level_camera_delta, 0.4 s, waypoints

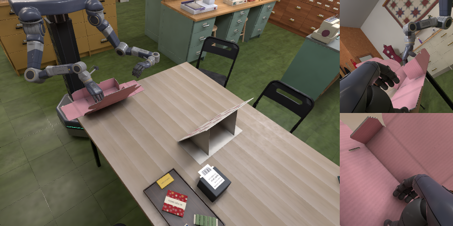R -376 974 1029, 1 100 0, 81 -1 -58, 50, tips 15 14 125, 21 79 126, 5 80 125, -12 80 121, -28 82 109. L -156 943 1299, -39 69 -61, 39 73 56, 50, tips 15 -14 124, 21 -79 125, 4 -80 125, -12 -80 121, -27 -82 110. Base. Camera 992, 8 71 70, 99 -11 0

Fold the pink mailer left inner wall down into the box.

R498513502500500501505t501496501i500501499m499500500 L495535496491511484499i500500500m500501500r500501500l500500500 B500500500
